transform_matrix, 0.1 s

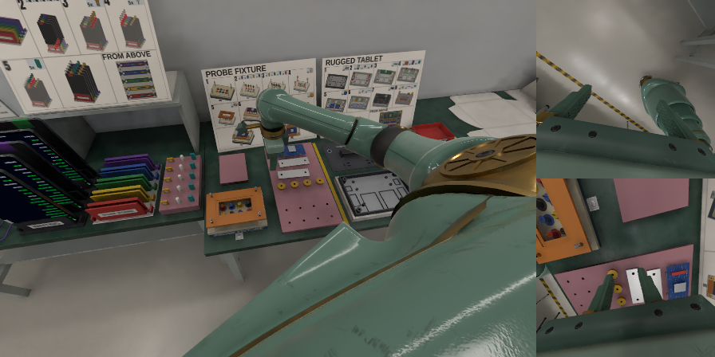R 465 -336 101, 0 1 -100, 88 -48 -1, 40. L 322 470 199, 0 0 -100, 0 -100 0, 110. Base. Head -38 53. Camera 112 -45 625, 47 -37 -80, -62 -79 0
right matrix: 0.478 0.878 -0.002 0.465 0.878 -0.478 0.009 -0.336 0.007 -0.006 -1.000 0.101; gripper: 0.040
left matrix: 1.000 0.001 0.000 0.322 0.001 -1.000 0.000 0.470 0.000 0.000 -1.000 0.199; gripper: 0.110
base: 0.000 0.000 0.000
head: -0.664 0.933

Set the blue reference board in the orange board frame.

right matrix: 0.480 0.877 0.005 0.485 0.877 -0.480 0.003 -0.387 0.005 0.002 -1.000 0.102
head: -0.662 0.933
